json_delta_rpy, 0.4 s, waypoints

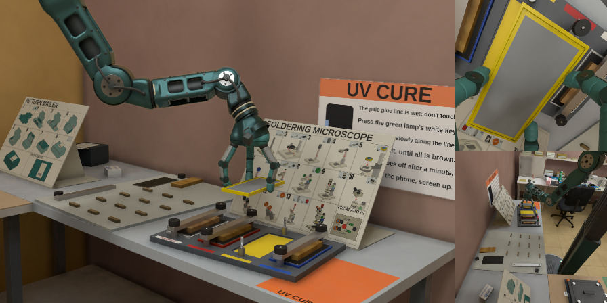R 513 -227 153, 0 1 -100, -49 87 1, 90, tips 0 -61 152, 43 25 153, -43 25 153. Base. Camera -106 -1392 467, 43 89 -18, 90 -43 2

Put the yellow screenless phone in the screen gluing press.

{"arm": {"position": {"x": 9.2, "y": -44.1, "z": 15.5}, "rotation": {"roll": -0.3, "pitch": -0.4, "yaw": 0.0}, "grip": 0.51, "thumb": {"thumb_x": 0.0, "thumb_y": 19.3, "thumb_z": -0.9}, "index": {"index_x": -10.0, "index_y": -12.0, "index_z": -2.0}, "middle": {"middle_x": 10.0, "middle_y": -11.0, "middle_z": -2.0}}}
